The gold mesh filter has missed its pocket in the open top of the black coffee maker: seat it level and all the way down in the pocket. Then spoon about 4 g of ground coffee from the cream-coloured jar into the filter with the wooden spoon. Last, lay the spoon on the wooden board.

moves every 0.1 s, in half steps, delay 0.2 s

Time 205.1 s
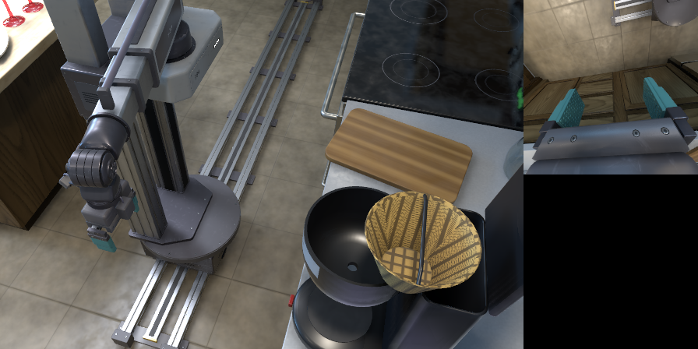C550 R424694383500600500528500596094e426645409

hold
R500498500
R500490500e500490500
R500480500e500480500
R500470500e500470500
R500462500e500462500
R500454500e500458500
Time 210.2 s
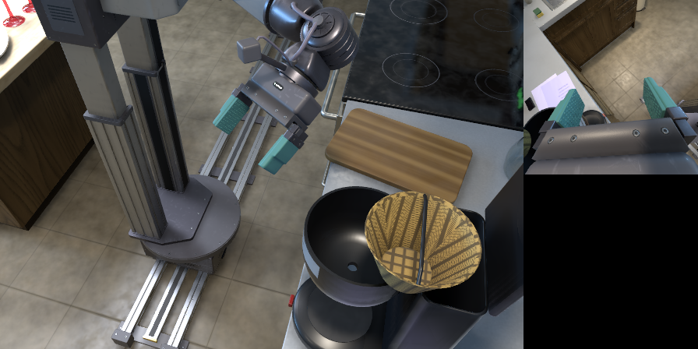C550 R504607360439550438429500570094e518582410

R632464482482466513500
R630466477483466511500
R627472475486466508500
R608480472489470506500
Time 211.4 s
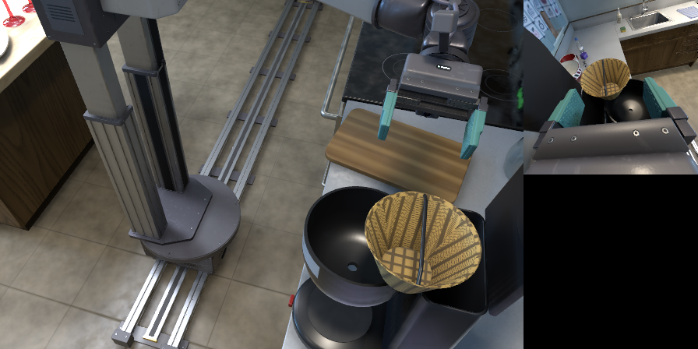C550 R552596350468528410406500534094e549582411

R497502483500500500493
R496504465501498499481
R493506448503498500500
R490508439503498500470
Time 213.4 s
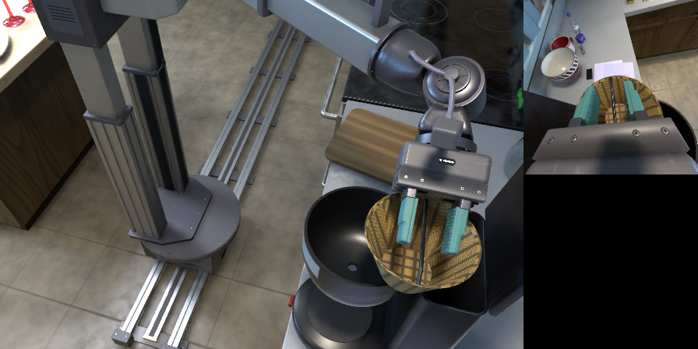C550 R547606318475549416404501529040e544583378

hold
hold
hold
hold
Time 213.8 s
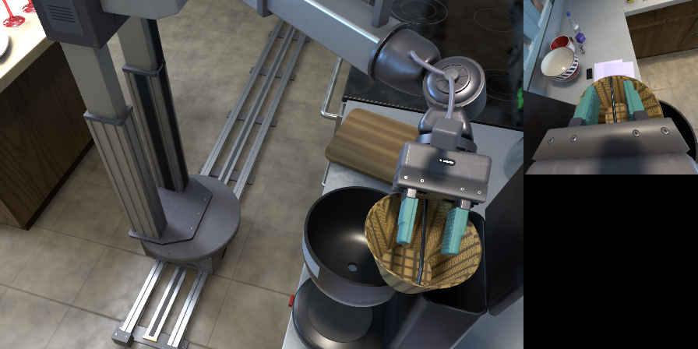C550 R547606318475549416404501529029e544583378

hold
hold
hold
hold
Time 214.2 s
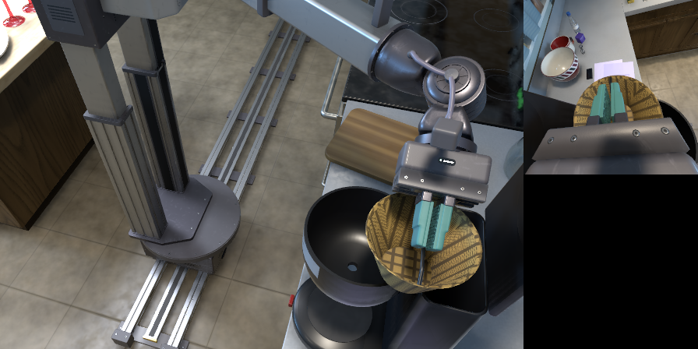C550 R547606318475549416404501529004e544583378

hold
R500498500
R500492500e500490500
R500488500e500486500
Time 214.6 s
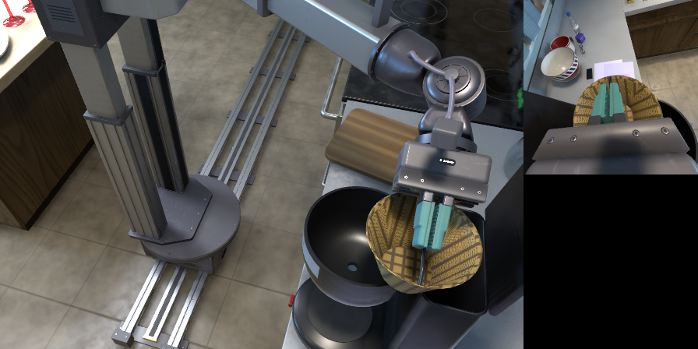C550 R547606318475549416404501529003e544583378

R500490500e500490500
hold
hold
hold
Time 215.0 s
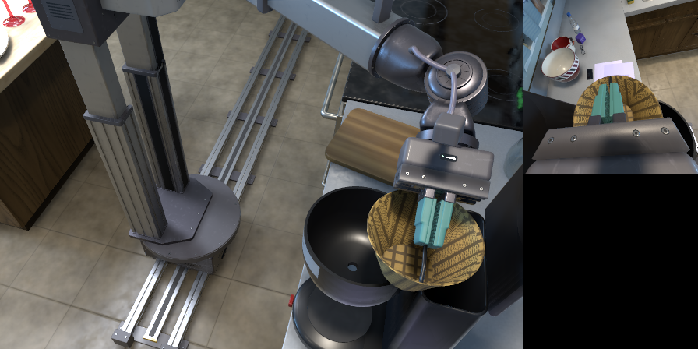C550 R547605318475549416404501529003e544581378

R493500510
R484500518
R479500527
R475500531
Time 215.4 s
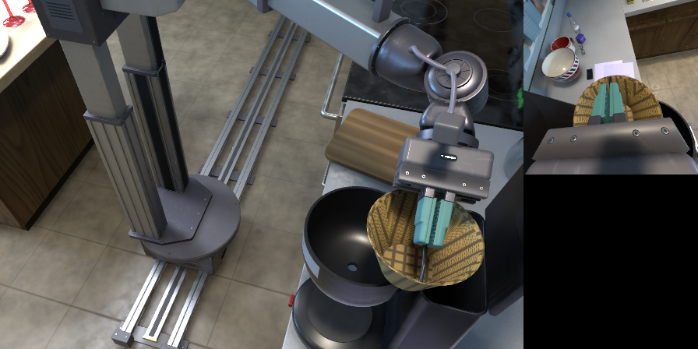C550 R546605319475549416404501529003e543581380

R473500533501500501500
R473500533
R473500533
R473500533
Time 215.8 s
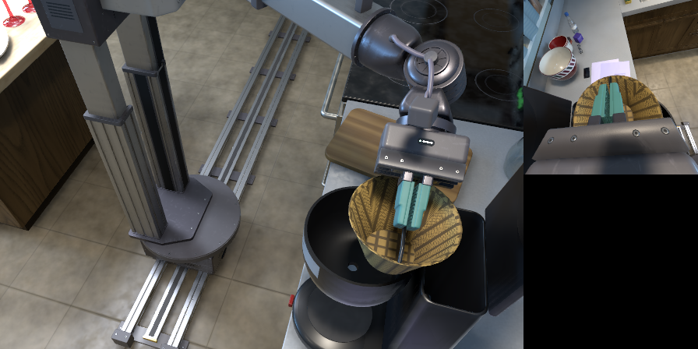C550 R541605325475549416404500529003e537581387

R477500528
R483500523
R492500511
hold
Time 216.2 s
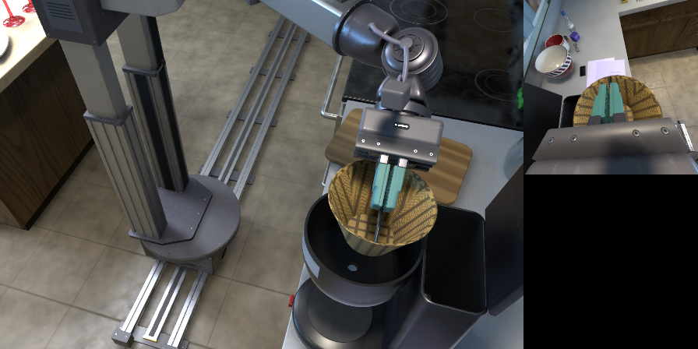C550 R535605332475549417404500529003e532581393

hold
R500500500
R500508500e500508500
R500522500e500522500
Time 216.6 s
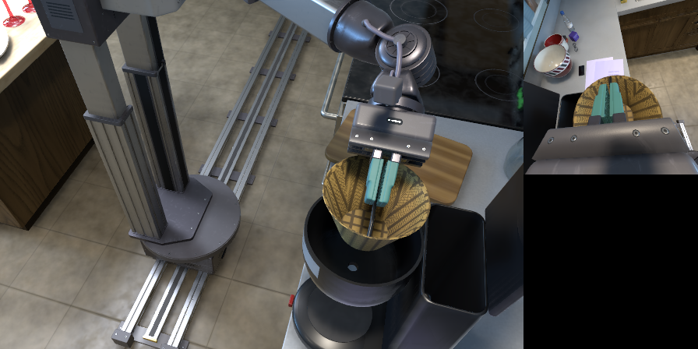C550 R535605333475549417404500529003e532581393

R500538500e500536500
R500552500e499544499
R500558500e499546496
R500558500e500546497
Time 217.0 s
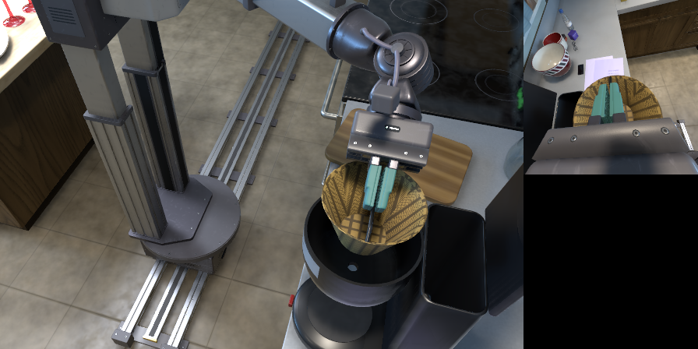C550 R535610333475549417404500529003e532588393

R500552500e500546500
R500552500e500544500
R500550500e500544500
R500542500e500544503
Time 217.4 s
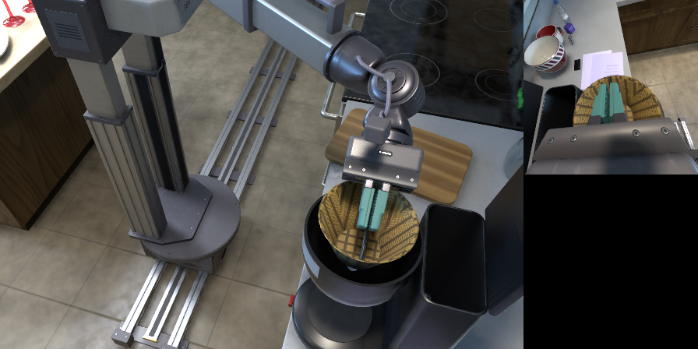C550 R535621333475551417404500529003e532598393

R500528500e501534504
hold
hold
hold
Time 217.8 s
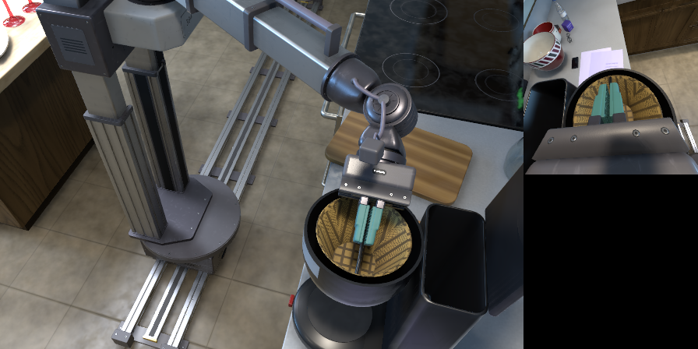C550 R535629333475549417404500529003e532605393

hold
hold
hold
R500502500
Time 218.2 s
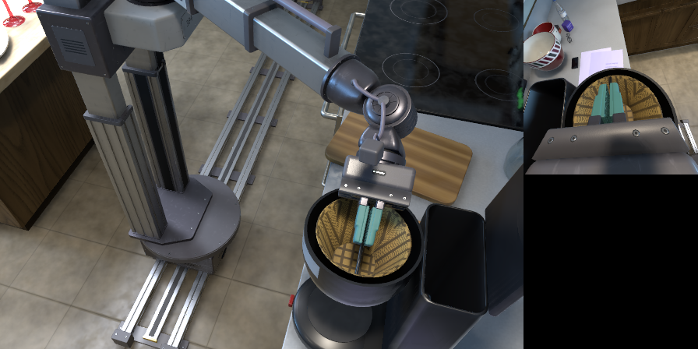C550 R535628333475549417404500529003e532604393

R500504500
R500506500
R500508500
R500508500
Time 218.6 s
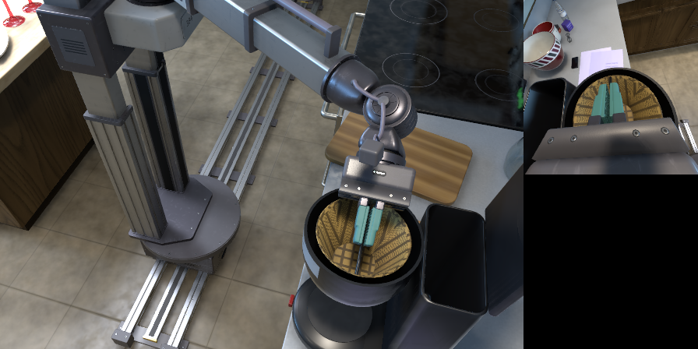C550 R535629333475549417404500529003e532605393

R500510500
R500510500
R500508500
R500506500e500508500
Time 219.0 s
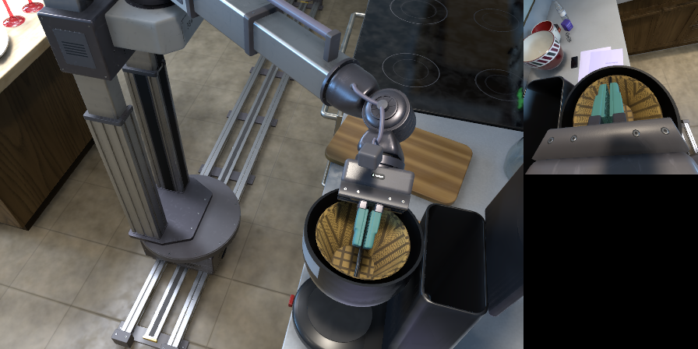C550 R535631333475549417404500529003e532607393

R500500500
hold
hold
hold
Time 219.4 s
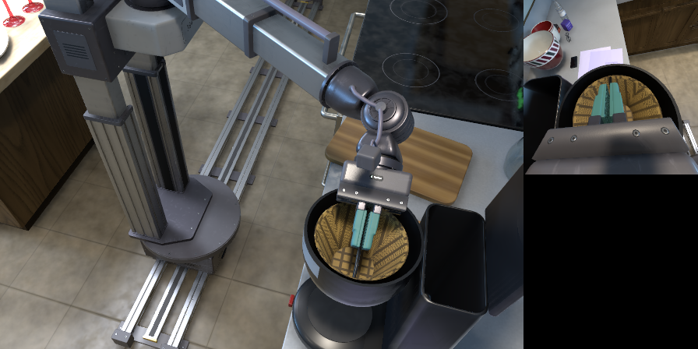C550 R535631333475549417404500529003e532607393

hold
R500500500500500500527
R500500500
hold
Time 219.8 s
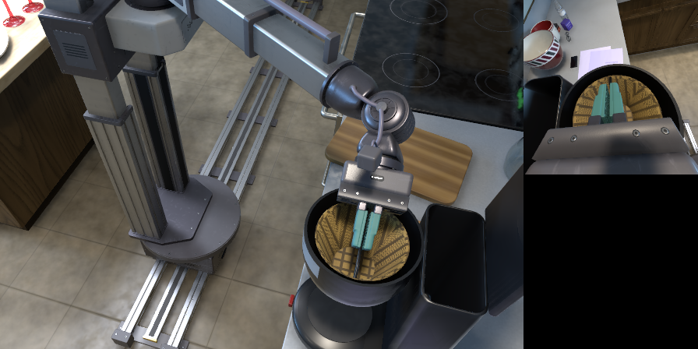C550 R535631333475549417404500529003e532607393

hold
hold
hold
hold
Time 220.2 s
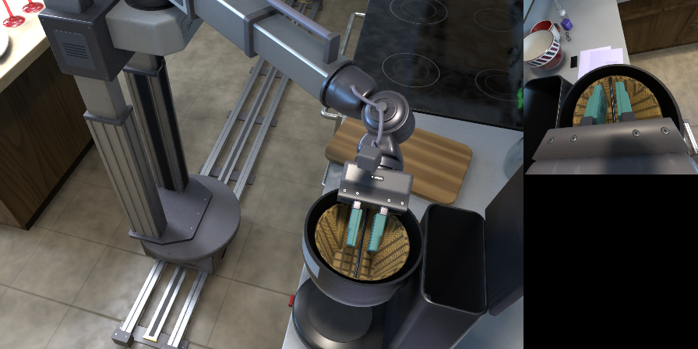C550 R535631333475549417404500529031e532607393

hold
R500486500492500503500
R500470497480500506504
R500456497472500508500
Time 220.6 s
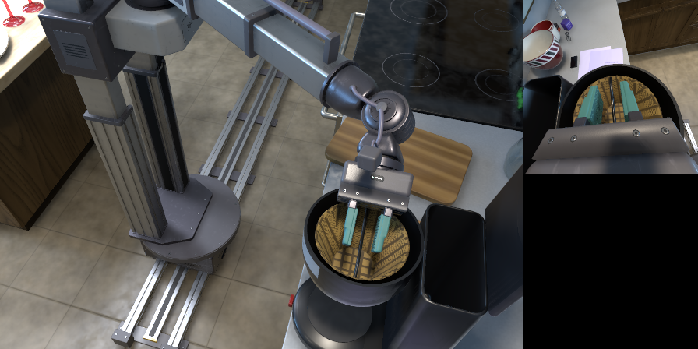C550 R535631333475549416404500529030e532607394

R497446500467500510507
R489444511466500511500
R475446528469502508511
R446456559475510508500
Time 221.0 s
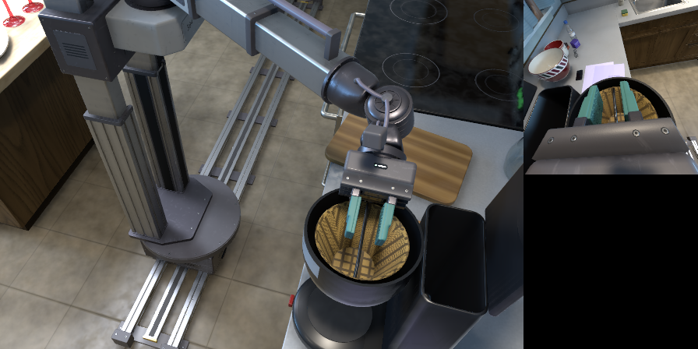C550 R535622333473529408404500529035e532607398

R418472585483520506503
R404500596500532500500
R405528597514542492503
R419558598530548482500
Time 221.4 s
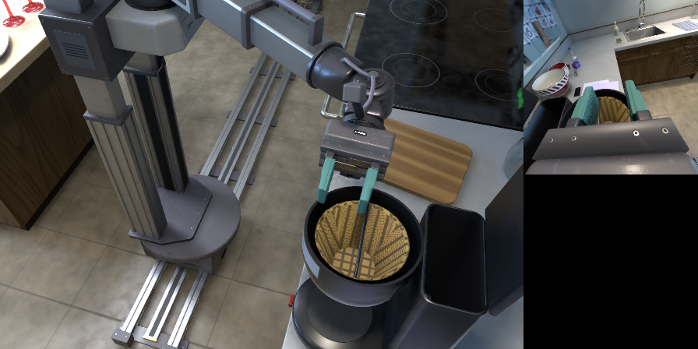C550 R519615349459516410409500541044e523607412

R435580599540550472500
R456592600545550463500
R480594599545546458503
R504592600544544451500
